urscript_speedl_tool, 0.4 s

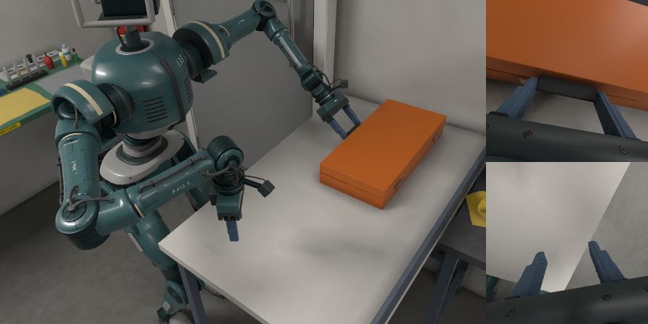R -81 714 667, 1 100 0, -10 0 -99, 60. L 290 812 1163, 57 67 -49, -65 -1 -76, 80. Base. Camera 879, -6 62 78, 100 9 0

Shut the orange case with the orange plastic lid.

speedl(in_tool([0.000, 0.000, 0.000, 0.00, 0.00, 0.00]), a=5) # right
rq_move(117) # right
speedl(in_tool([-0.008, 0.000, 0.006, 0.00, 0.00, 0.00]), a=5) # left
rq_move(79) # left
set_base([0.000, 0.000, 0.000])
